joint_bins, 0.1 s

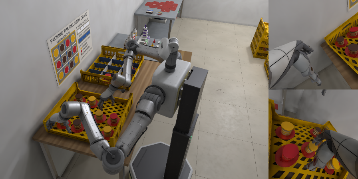R joints 82 32 -99 125 32 -54 74, 460 111 881, 0 -1 -100, 53 85 0, 79, tips 11 3 134, 25 99 136, 7 98 136, -11 43 71. L joints -5 80 15 128 62 -77 44, 506 522 1030, 0 0 -100, -99 -17 0, 104, tips 9 10 133, 25 -112 135, 6 -113 135, -11 -113 131. Torso joints 706. Base. Camera -248 1103 2032, 34 -70 -63, -89 -46 2

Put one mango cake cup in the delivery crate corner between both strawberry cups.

130 117 129 123 132 128 125 195 128 128 128 128 128 128 128 128 128 128 128 128 128 128 128 128 128 128 128 255 128 128 128 128 128 128 128 128 128 128 128 128 128 128 128 128
